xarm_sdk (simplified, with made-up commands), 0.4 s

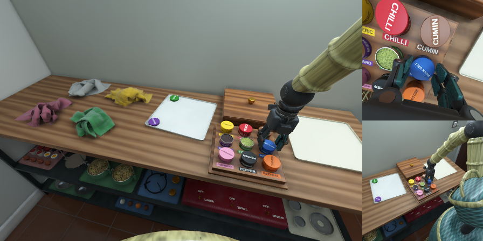R 566 -345 892, 0 0 -100, -21 -98 0, 56. Base. Head 1 41. Camera 133 2 1382, 75 2 -66, 2 -100 0
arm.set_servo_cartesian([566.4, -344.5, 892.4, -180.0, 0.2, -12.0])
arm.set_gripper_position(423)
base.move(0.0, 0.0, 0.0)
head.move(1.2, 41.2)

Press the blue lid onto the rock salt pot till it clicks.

arm.set_servo_cartesian([566.5, -344.8, 892.1, -180.0, 0.2, -12.0])
arm.set_gripper_position(516)
